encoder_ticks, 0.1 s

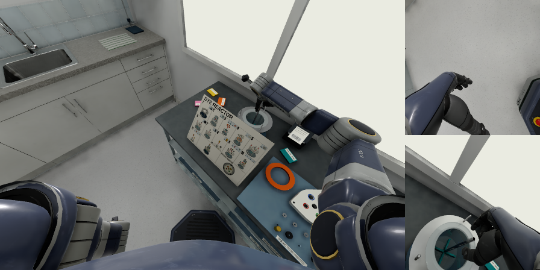R joints 30 75 -86 60 35 -80 86, 663 -290 1021, 4 -2 -100, 63 -78 5, 25, tips 15 19 124, 15 75 125, 6 44 73, -10 41 63, -22 40 57. L joints 96 17 -1 22 -6 -34 -33, 29 467 573, -38 -44 -81, -38 -72 57, 96, tips 15 12 123, 21 -106 124, 4 -106 125, -13 -107 122, -28 -104 102. Torso joints 699. Base. Camera 105 3 1549, 57 2 -82, 4 -100 0
2393,2896,1075,2736,2444,1132,3030,25,15,19,124,15,75,125,6,44,73,-10,41,63,-22,40,57,3144,2242,2040,2304,1976,1656,1674,96,15,12,123,21,-106,124,4,-106,125,-13,-107,122,-28,-104,102,699,0,0,2048

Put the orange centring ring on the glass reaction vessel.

2408,2894,1074,2761,2442,1125,3031,25,15,20,124,15,75,125,6,44,74,-10,41,65,-21,40,58,3145,2242,2041,2305,1976,1655,1673,96,15,12,123,21,-106,124,4,-106,125,-13,-107,122,-28,-104,102,699,0,0,2048
